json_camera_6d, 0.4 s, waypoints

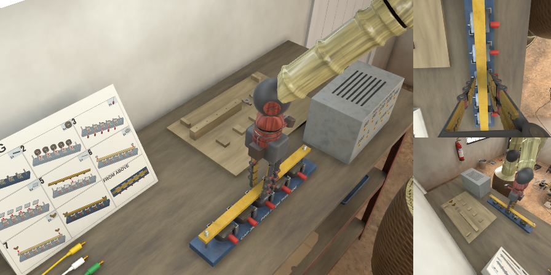R 138 120 1064, 0 74 67, 72 47 -51, 32. Base. Camera 1740, 0 -74 -67
{"arm": {"position": [0.138, 0.120, 1.064], "rotation": [0.695, -0.482, 0.533, 0.719, 0.467, -0.515], "gripper": 0.032}, "base": [0.000, 0.000, 0.000]}

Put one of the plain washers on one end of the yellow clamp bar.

{"arm": {"position": [0.143, 0.067, 1.087], "rotation": [0.814, -0.390, 0.430, 0.580, 0.553, -0.598], "gripper": 0.040}, "base": [0.000, 0.000, 0.000]}
